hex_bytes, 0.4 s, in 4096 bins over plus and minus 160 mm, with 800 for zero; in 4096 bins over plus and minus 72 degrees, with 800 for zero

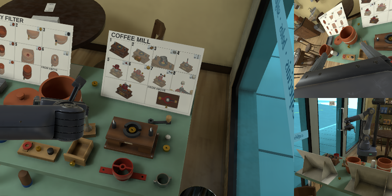R -223 627 589, -33 55 77, 93 32 17, 110. Base. Camera 995, 3 71 70, 100 -4 0

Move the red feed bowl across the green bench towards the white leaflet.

75A8408748008008000007FF7FC800
